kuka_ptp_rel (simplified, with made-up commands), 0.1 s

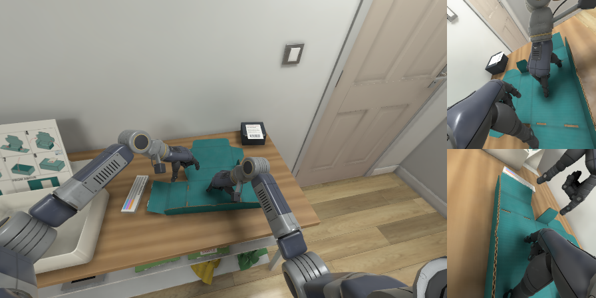R joints 1 26 -14 77 33 -77 -48, 520 -40 12, 0 0 -100, 48 88 0, 75, tips 15 -14 121, 15 108 123, 6 44 74, -10 40 66, -22 39 60. L joints 36 64 -75 75 81 -63 -32, 564 88 114, 1 -2 -100, -46 89 -2, 60, tips 15 6 124, 15 -94 126, 6 -44 75, -10 -40 66, -21 -39 60. Torso joints 593. Base. Camera 114 -8 659, 72 -7 -69, -10 -99 0

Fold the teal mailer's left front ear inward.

R: PTP_REL {A1 0.00, A2 0.00, A3 0.00, A4 -0.07, A5 0.01, A6 0.06, A7 -0.04}
R: GRIP(59.6)
L: PTP_REL {A1 3.05, A2 -1.22, A3 -0.63, A4 3.43, A5 -0.20, A6 -0.31, A7 1.00}
L: GRIP(46.6)
L: SET_thumb({thumb_x 0.0, thumb_y -1.0, thumb_z 0.3})
L: SET_index({index_x 0.0, index_y 4.0, index_z 0.4})
